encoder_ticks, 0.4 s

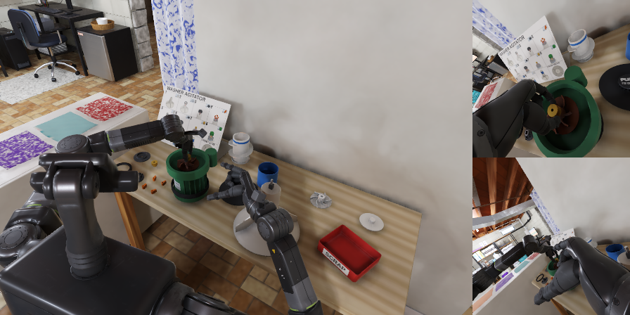R joints 36 43 -9 132 -102 44 -115, 435 -88 346, 0 98 -20, 96 6 28, 72, tips 15 -12 123, 15 106 124, 6 44 74, -10 40 67, -21 39 60. L joints 104 27 -89 75 61 -79 66, 675 156 200, -1 1 -100, -96 -27 1, 15, tips 15 -25 124, 21 -66 126, 7 -45 63, -10 -43 56, -22 -42 51. Torso joints 190. Base. Camera -159 -366 928, 75 28 -61, 36 -93 2
2458,2541,1942,3555,883,2547,734,72,15,-12,123,15,106,124,6,44,74,-10,40,67,-21,39,60,3237,2353,1032,2899,2738,1153,2797,15,15,-25,124,21,-66,126,7,-45,63,-10,-43,56,-22,-42,51,190,0,0,2048

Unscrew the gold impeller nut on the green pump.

2458,2540,1941,3554,883,2546,733,72,15,-12,123,16,106,124,6,44,74,-10,40,66,-21,39,60,3198,2426,1095,2847,3004,1353,2146,19,15,-23,124,18,-70,126,7,-45,69,-10,-43,60,-22,-41,54,190,0,0,2048
